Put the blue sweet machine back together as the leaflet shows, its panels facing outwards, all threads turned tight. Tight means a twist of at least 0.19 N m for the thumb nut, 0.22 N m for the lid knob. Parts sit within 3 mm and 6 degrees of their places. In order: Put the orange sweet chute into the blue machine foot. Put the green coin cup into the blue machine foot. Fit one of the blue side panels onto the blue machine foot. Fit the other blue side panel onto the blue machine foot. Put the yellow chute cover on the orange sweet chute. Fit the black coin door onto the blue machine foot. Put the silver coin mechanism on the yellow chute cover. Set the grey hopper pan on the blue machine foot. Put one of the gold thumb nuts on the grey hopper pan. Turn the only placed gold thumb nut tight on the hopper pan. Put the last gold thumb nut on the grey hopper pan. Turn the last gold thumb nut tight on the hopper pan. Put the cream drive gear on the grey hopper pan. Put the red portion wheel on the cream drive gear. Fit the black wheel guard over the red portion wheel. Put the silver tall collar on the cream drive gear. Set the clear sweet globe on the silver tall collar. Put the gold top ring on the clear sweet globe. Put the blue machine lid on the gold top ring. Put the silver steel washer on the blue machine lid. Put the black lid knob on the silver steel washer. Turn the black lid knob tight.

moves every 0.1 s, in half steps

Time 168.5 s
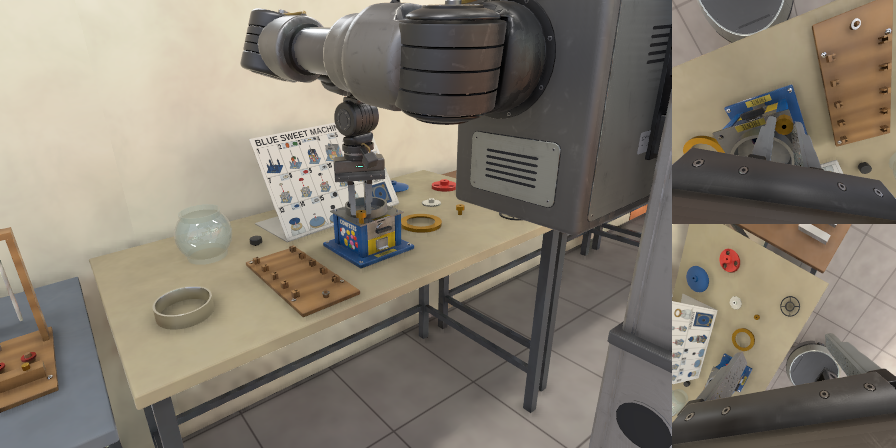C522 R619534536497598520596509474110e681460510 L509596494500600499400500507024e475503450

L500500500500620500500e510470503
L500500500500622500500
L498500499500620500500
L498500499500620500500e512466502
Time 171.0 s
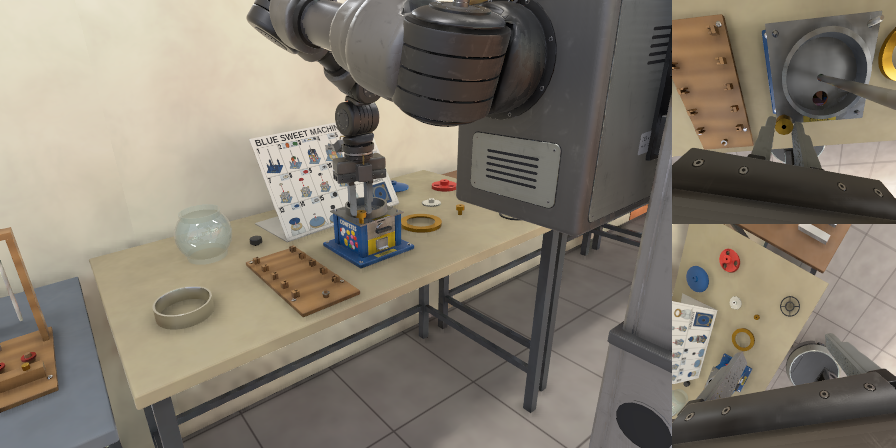C522 R619534536497598520596509474110e681460510 L509596494500600500597500524024e481491451

hold
hold
L500504500500502500510
L500504500500502500506
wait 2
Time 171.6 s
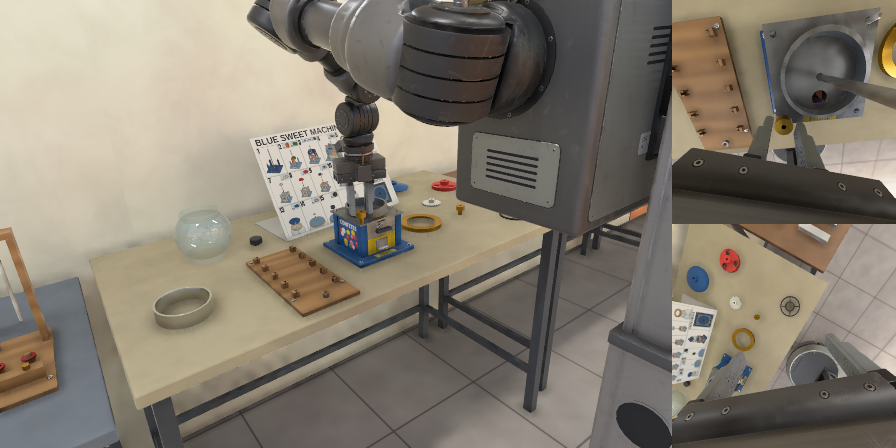C522 R619534536497598520596509474110e681460510 L509596494500600500597500523030e481491451

hold
hold
R480520503498488499460 L500478500
R459542508496474498460 L498454499
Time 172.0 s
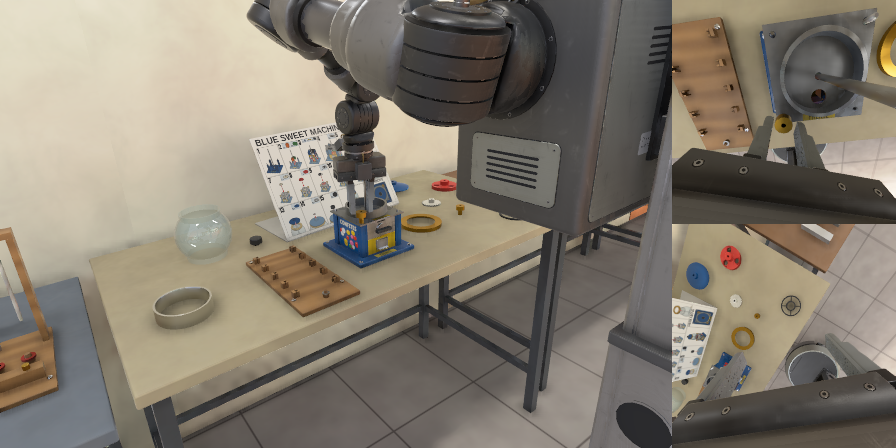C522 R617536536496598519597508478109e680461511 L509593494500600500597500522030e481490451

R441570516492462498460 L492434493503496499500
R435586524490458497460 L485430485504492502500
R435596536492458498460 L473426470505488503500
R439600542495460497469 L465426456505488503500
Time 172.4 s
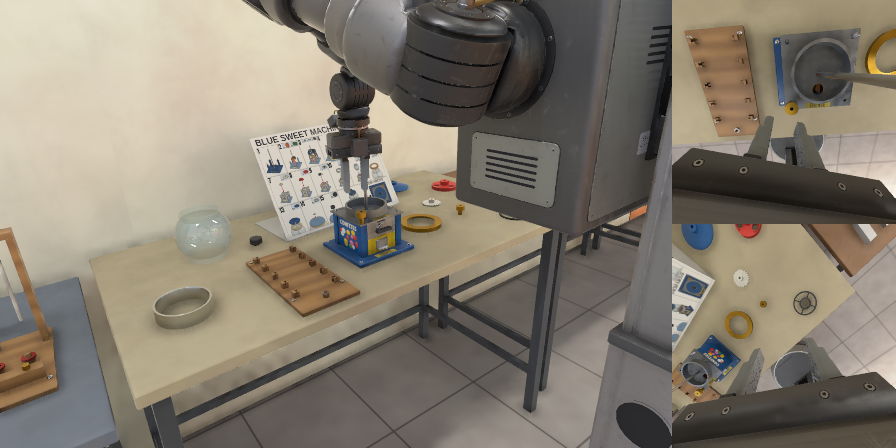C522 R605553542494599512600506505052e668466520 L505579490498600503596501528030e477480445

R445600548495464497500e431562552 L450426441505488503500
R444600549495466497500e429566548 L441428432505490503500
R445600552495466497500e431576544 L432436425504490505500
R445602552497462496500e425572537 L427442420503490504500
